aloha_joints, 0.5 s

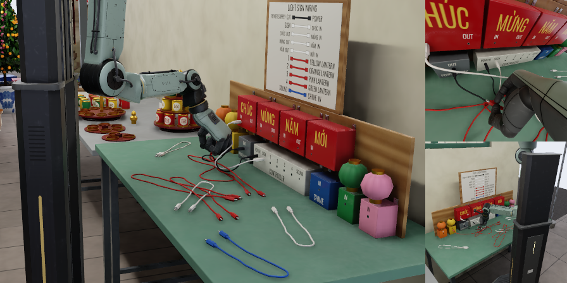R joints -50 -14 103 -19 -72 84, 344 256 58, -13 33 -94, 88 -40 -27, 0, tips 23 43 129, 25 65 131, 8 53 83, -13 49 73. Torso joints 834. Base. Camera 313 -1598 546, 1 97 -23, 100 -1 2
[-0.876, -0.243, 1.795, -0.331, -1.265, 1.470, 0.00, 0.023, 0.043, 0.129, 0.025, 0.065, 0.131, 0.008, 0.053, 0.083, -0.013, 0.049, 0.073, 0.834, 0.000, 0.000, 0.000]

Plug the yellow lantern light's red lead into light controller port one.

[-0.587, -0.104, 1.681, -0.279, -1.419, 1.812, 0.00, 0.024, 0.057, 0.122, 0.028, 0.051, 0.122, 0.008, 0.053, 0.080, -0.013, 0.050, 0.072, 0.834, 0.000, 0.000, 0.000]
